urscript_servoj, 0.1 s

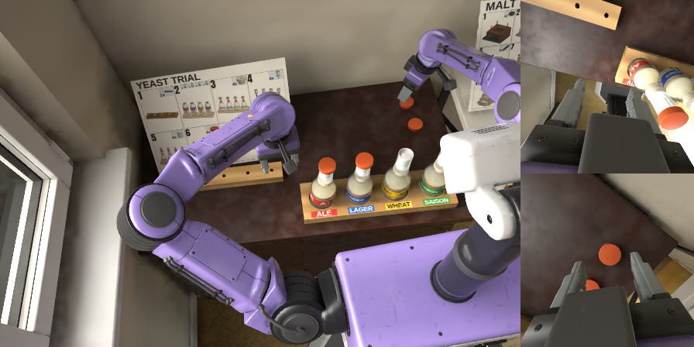R joints 100 7 21 42 -1 -62 -17, 692 -206 74, 13 12 -98, 65 -76 0, 64. L joints 143 47 38 118 -39 -82 73, 441 219 230, 0 0 -100, 0 -100 0, 60. Torso joints 746. Base. Camera -94 246 1193, 47 2 -88, -16 -98 -11
servoj([1.7538, 0.1173, 0.3635, 0.7288, -0.0247, -1.0875, -0.3045]) # right
rq_move(80) # right
servoj([2.5014, 0.8186, 0.6652, 2.0581, -0.6803, -1.4315, 1.2828]) # left
rq_move(92) # left
set_torso([0.746])
set_base([0.000, 0.000, 0.0000])

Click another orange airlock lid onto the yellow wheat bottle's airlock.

servoj([1.7159, 0.1093, 0.3673, 0.6830, -0.0205, -1.0952, -0.3112]) # right
servoj([2.5006, 0.8178, 0.6655, 2.0569, -0.6799, -1.4315, 1.2823]) # left
set_base([0.000, 0.000, 0.0003])
